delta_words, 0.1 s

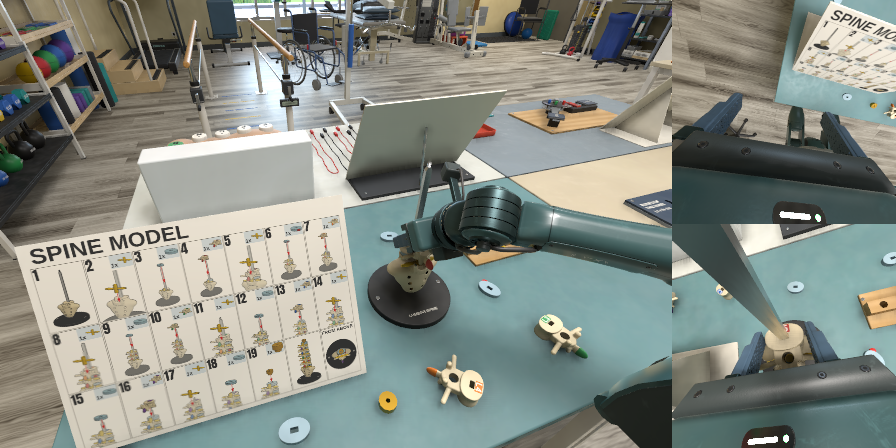R 147 383 446, -20 73 66, 96 0 30, 56. L -387 145 136, 0 100 0, 95 0 31, 110. Base. Head -18 38. Camera 525, 0 62 79, 100 0 0

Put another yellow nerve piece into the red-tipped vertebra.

R right 1 up 2 near 2 tipaway 0 open 8 B500500500
